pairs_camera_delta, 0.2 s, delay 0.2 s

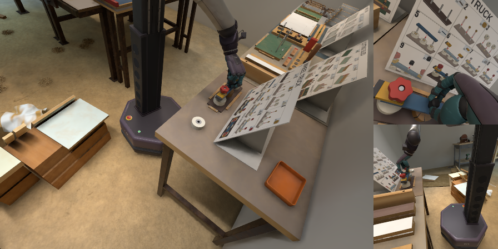R 209 -195 848, -17 60 78, 62 68 -39, 9, tips 12 37 123, 25 58 125, 6 63 123, -9 40 57, -21 40 52. Base. Camera 1412, 17 -60 -78

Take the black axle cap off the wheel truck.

position x=+1 y=+0 z=-4 rotation rx=-0.1 ry=+0.0 rz=+0.0 grip=-9 thumb thumb_x=+8 thumb_y=+25 thumb_z=-11 index index_x=-4 index_y=-16 index_z=-7 middle middle_x=-1 middle_y=-9 middle_z=-4 ring ring_x=-1 ring_y=+2 ring_z=-2 little little_x=+0 little_y=+1 little_z=-1 | base forward=+0 left=+0 turn_left=+0.0
